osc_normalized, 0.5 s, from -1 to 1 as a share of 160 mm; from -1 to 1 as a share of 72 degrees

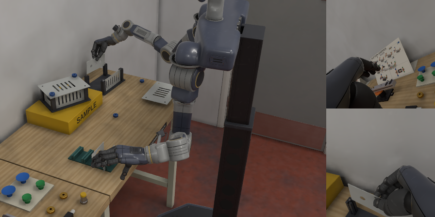R 677 -379 1002, 17 58 -80, 98 -16 9, 0, tips 14 41 125, 21 55 125, 4 54 125, -12 51 121, -28 52 110. L 262 518 1077, 61 21 -77, -72 -26 -64, 96, tips 15 12 123, 21 -106 124, 4 -106 125, -13 -107 122, -28 -104 102. Base. Camera -155 1536 2009, 20 -82 -54, -97 -25 4

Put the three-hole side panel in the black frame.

[0.001, 0.019, -0.032, -0.040, 0.011, -0.002, 1.00, 0.000, 0.000, 0.000, 0.000, 0.000, 0.000, 0.000, 0.000, 0.000, 0.000, 0.000, 0.000, 0.000, 0.000, 0.000, 0.000, 0.000, 0.000, 0.000, 0.000, 0.000, -1.00, 0.000, 0.000, 0.000, 0.000, 0.000, 0.000, 0.000, 0.000, 0.000, 0.000, 0.000, 0.000, 0.000, 0.000, 0.000, 0.000, 0.000, 0.000]
